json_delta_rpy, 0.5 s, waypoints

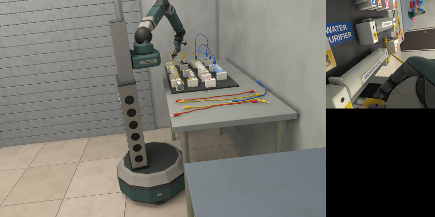R 321 322 934, -59 5 -81, -4 -100 -3, 2, tips 15 35 124, 16 58 126, 7 45 63. Base. Camera -169 -1700 1371, 16 91 -39, 97 -22 -10

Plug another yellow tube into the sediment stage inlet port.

{"arm": {"position": {"x": -0.2, "y": 3.8, "z": -23.1}, "rotation": {"roll": 0.1, "pitch": -0.2, "yaw": 0.7}, "grip": 0.00, "thumb": {"thumb_x": 2.0, "thumb_y": 14.1, "thumb_z": -4.8}, "index": {"index_x": 2.1, "index_y": -14.6, "index_z": -5.3}, "middle": {"middle_x": -0.1, "middle_y": 0.0, "middle_z": 0.7}}, "base": {"forward": -0.1, "left": 0.0, "turn_left": 0.0}}
